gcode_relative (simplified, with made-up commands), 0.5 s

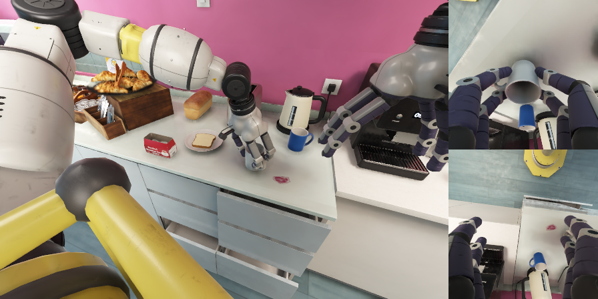R 675 0 1177, 0 0 -100, -46 89 0, 202, tips 29 -117 235, 29 116 235, -29 116 235, -29 -116 235. L 687 347 970, 28 -12 -95, 39 92 0, 54, tips 30 40 233, 29 -40 233, -29 -37 233, -29 37 233. Camera 137 56 1469, 61 51 -61, 64 -77 0

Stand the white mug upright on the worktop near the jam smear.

T2 G91 G1 X-0.2 Y0.2 Z-7.5 A0.0 B0.0 C0.0 S56.1
T2 M100 (thumb) 0.6 16.6 4.2
T2 M100 (index) 0.0 -24.7 6.9
T2 M100 (middle) 0.0 -21.2 6.0
T2 M100 (ring) 0.0 22.2 6.1
